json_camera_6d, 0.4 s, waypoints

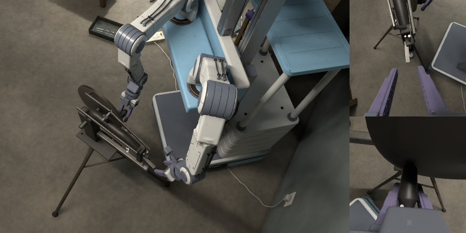R -255 4 1490, -39 73 56, -81 -56 17, 31. L -50 197 1180, -44 8 89, 70 -60 40, 40. Camera 2004, 12 -44 -89
{"right": {"position": [-0.255, 0.004, 1.490], "rotation": [-0.434, 0.390, -0.812, -0.814, -0.557, 0.167], "gripper": 0.031}, "left": {"position": [-0.050, 0.197, 1.180], "rotation": [-0.567, -0.798, -0.204, 0.697, -0.597, 0.397], "gripper": 0.040}}

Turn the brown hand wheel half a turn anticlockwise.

{"right": {"position": [-0.301, -0.011, 1.534], "rotation": [-0.439, 0.387, -0.811, -0.809, -0.563, 0.170], "gripper": 0.028}, "left": {"position": [-0.050, 0.197, 1.180], "rotation": [-0.567, -0.798, -0.203, 0.698, -0.596, 0.397], "gripper": 0.040}}
